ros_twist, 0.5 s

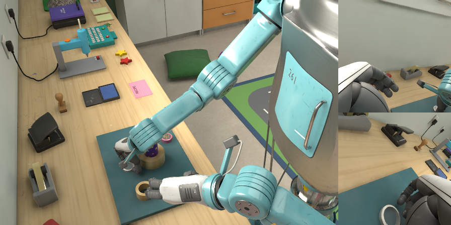R 567 -152 779, 0 0 -100, 50 -86 -1, 30, tips 16 16 107, 16 78 107, 6 43 74. L 467 93 977, 6 -77 -64, -100 -8 0, 60, tips 15 -10 125, 21 -85 126, 4 -85 125. Base. Camera 523 552 1536, -11 -77 -62, -98 18 -6

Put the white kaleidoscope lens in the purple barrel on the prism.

right_twist: {linear: {x: 0.000, y: 0.000, z: -0.004}, angular: {x: 0.00, y: 0.00, z: 0.00}}
right_gripper: {position: 0.023}
right_thumb: {thumb_x: -0.001, thumb_y: 0.009, thumb_z: -0.001}
right_index: {index_x: 0.000, index_y: -0.010, index_z: 0.000}
right_middle: {middle_x: 0.000, middle_y: 0.000, middle_z: 0.000}
left_twist: {linear: {x: 0.000, y: 0.000, z: 0.000}, angular: {x: 0.00, y: 0.00, z: 0.00}}
left_gripper: {position: 0.060}
left_thumb: {thumb_x: 0.000, thumb_y: 0.000, thumb_z: 0.000}
left_index: {index_x: 0.000, index_y: 0.000, index_z: 0.000}
left_middle: {middle_x: 0.000, middle_y: 0.000, middle_z: 0.000}
cmd_vel: {linear: {x: 0.000, y: 0.000}, angular: {z: 0.000}}
